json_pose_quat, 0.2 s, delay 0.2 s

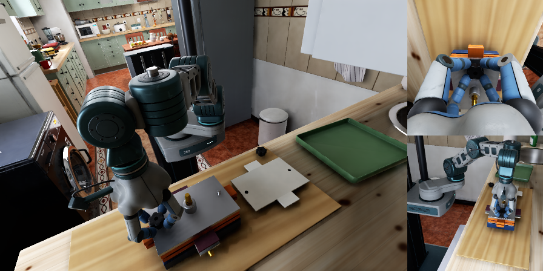R 517 -208 104, 0 0 -100, -74 67 0, 32, tips 0 -25 158, 27 0 158, 0 26 158, -26 0 158. Base. Camera 798 -184 484, -76 31 -58, 45 89 -11
{"arm": {"position": [0.517, -0.208, 0.104], "rotation": [0.001, 0.404, -0.915, -0.002], "gripper": 0.032, "thumb": [0.000, -0.025, 0.158], "index": [0.027, 0.000, 0.158], "middle": [0.000, 0.026, 0.158], "ring": [-0.026, 0.000, 0.158]}, "base": [0.000, 0.000, 0.000]}

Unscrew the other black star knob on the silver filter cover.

{"arm": {"position": [0.517, -0.208, 0.103], "rotation": [-0.001, 0.765, -0.644, -0.001], "gripper": 0.012, "thumb": [0.000, 0.001, 0.144], "index": [-0.010, 0.000, 0.136], "middle": [0.000, -0.009, 0.136], "ring": [0.012, 0.000, 0.135]}}
